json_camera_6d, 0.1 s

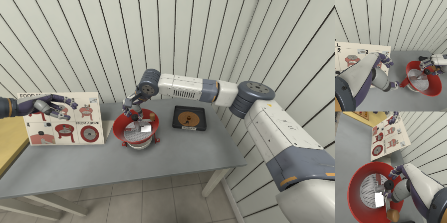R -156 22 572, 0 74 67, -88 -31 35, 50, tips 15 15 124, 24 80 125, 7 80 125, -10 40 66, -21 40 59. L -390 -2 484, 72 42 55, 20 63 -75, 55, tips 15 -12 124, 23 -82 125, 6 -82 126, -10 -40 66, -21 -39 60. Base. Camera 1397, 0 -74 -67
{"right": {"position": [-0.156, 0.022, 0.572], "rotation": [-0.467, 0.595, -0.654, -0.884, -0.310, 0.349], "gripper": 0.050, "thumb": [0.015, 0.015, 0.124], "index": [0.024, 0.080, 0.125], "middle": [0.007, 0.080, 0.125], "ring": [-0.010, 0.040, 0.066], "little": [-0.021, 0.040, 0.059]}, "left": {"position": [-0.390, -0.002, 0.484], "rotation": [0.666, -0.650, -0.367, 0.204, 0.632, -0.748], "gripper": 0.055, "thumb": [0.015, -0.012, 0.124], "index": [0.023, -0.082, 0.125], "middle": [0.006, -0.082, 0.126], "ring": [-0.010, -0.040, 0.066], "little": [-0.021, -0.039, 0.060]}, "base": [0.000, 0.000, 0.000]}

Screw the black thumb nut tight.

{"right": {"position": [-0.156, 0.021, 0.572], "rotation": [-0.384, 0.619, -0.685, -0.923, -0.259, 0.283], "gripper": 0.043, "thumb": [0.015, 0.018, 0.124], "index": [0.024, 0.076, 0.125], "middle": [0.007, 0.076, 0.125], "ring": [-0.010, 0.040, 0.066], "little": [-0.021, 0.040, 0.059]}, "left": {"position": [-0.389, -0.002, 0.484], "rotation": [0.666, -0.650, -0.366, 0.204, 0.631, -0.748], "gripper": 0.055, "thumb": [0.015, -0.012, 0.124], "index": [0.024, -0.082, 0.125], "middle": [0.006, -0.082, 0.126], "ring": [-0.010, -0.040, 0.066], "little": [-0.021, -0.039, 0.060]}, "base": [0.000, 0.000, 0.000]}
